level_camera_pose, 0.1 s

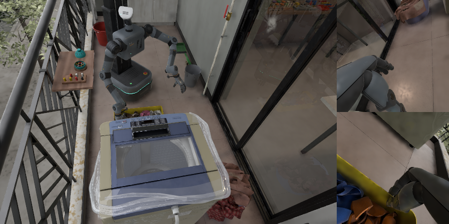R -326 1672 1149, -2 99 14, 22 14 -97, 0, tips 17 39 124, 24 53 126, 6 54 124, -13 53 121. L 235 1454 1511, 0 100 0, -79 0 61, 96, tips 17 13 122, 29 -106 123, 6 -107 125, -18 -107 121. Base. Camera 1770, 7 77 63, 100 -9 0
R418918537498599514522514403000t500500500i500500500m500500500r500500500 L559864628500600500421500561096t500500500i500500500m500500500r500500500 B500500500

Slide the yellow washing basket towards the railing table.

R413918533498599514522514403000t503518493i499490496m500498499r500497499
